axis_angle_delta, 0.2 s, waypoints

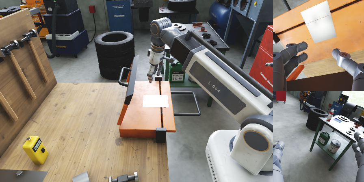R 653 -193 208, 77 60 -21, 64 -69 34, 126, tips 0 -75 146, 12 74 147, -12 74 147. L 428 489 226, 13 10 -99, -91 42 -7, 45, tips 0 34 146, 12 -28 147, -12 -29 147. Camera -303 495 685, 79 9 -60, 7 -100 -5

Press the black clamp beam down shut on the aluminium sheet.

right position: 0.0 0.0 0.0
left position: -0.1 0.8 2.4; rotation: 0.38 -0.14 -0.92 9.3; gripper: 3.7; thumb: 0.0 -0.7 -0.2; index: 0.0 0.8 -0.2; middle: 0.0 0.8 -0.2
